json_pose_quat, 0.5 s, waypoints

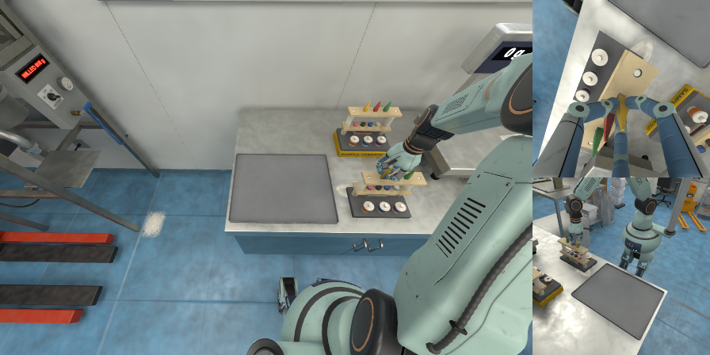R 432 -218 190, 2 -2 -100, 100 1 2, 11, tips 0 -12 145, 13 8 146, -12 7 146. Base. Camera 40 212 782, 52 2 -86, 3 -100 0
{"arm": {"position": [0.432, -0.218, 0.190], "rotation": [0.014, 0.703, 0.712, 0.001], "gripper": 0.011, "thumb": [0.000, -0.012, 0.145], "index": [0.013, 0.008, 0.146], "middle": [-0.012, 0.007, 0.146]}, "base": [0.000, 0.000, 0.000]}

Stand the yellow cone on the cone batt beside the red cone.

{"arm": {"position": [0.430, -0.218, 0.179], "rotation": [0.017, 0.703, 0.711, 0.002], "gripper": 0.000, "thumb": [0.000, -0.006, 0.142], "index": [0.002, 0.004, 0.141], "middle": [-0.001, 0.002, 0.140]}}
